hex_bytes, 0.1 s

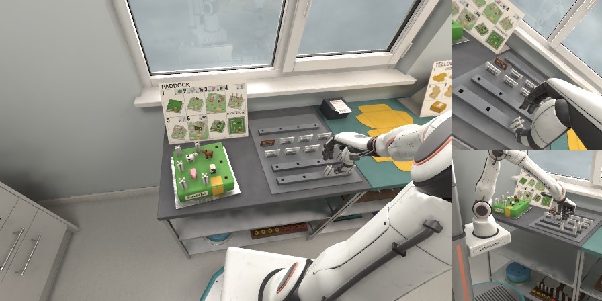R 441 633 474, 0 100 0, -15 0 99, 48, tips 21 32 177, 34 101 178, 9 102 178, -14 57 93, -30 55 84. Base. Camera 744, 0 76 65, 100 0 0

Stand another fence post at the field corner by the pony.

7FE804831800800800A867FF8208008007E78008007E0800800800800800800800800800800
